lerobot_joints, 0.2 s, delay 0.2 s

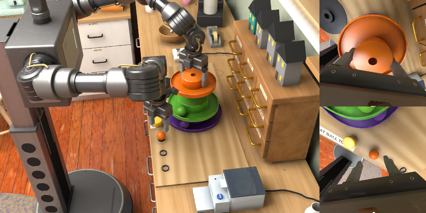R joints 102 20 -115 114 -67 1 131, 475 -152 946, 0 0 -100, 77 -64 0, 62. L joints 112 -11 -125 59 -66 37 -148, 622 2 1057, 0 0 -100, 77 -64 0, 95. Torso joints 781. Base. Camera 529 -1305 2020, -3 76 -65, 100 -1 -5
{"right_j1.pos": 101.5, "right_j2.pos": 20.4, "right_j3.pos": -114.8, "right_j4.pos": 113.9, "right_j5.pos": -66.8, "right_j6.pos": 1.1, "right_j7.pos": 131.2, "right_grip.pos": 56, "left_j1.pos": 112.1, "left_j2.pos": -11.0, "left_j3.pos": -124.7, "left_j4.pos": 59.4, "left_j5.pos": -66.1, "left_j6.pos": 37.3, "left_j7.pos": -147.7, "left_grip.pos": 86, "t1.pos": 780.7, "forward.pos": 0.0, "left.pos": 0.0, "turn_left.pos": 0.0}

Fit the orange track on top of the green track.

{"right_j1.pos": 101.5, "right_j2.pos": 20.4, "right_j3.pos": -114.8, "right_j4.pos": 113.9, "right_j5.pos": -66.8, "right_j6.pos": 1.2, "right_j7.pos": 131.2, "right_grip.pos": 56, "left_j1.pos": 111.7, "left_j2.pos": -11.1, "left_j3.pos": -124.7, "left_j4.pos": 59.5, "left_j5.pos": -65.9, "left_j6.pos": 37.0, "left_j7.pos": -147.5, "left_grip.pos": 81, "t1.pos": 780.7, "forward.pos": -0.1, "left.pos": 0.0, "turn_left.pos": 0.0}
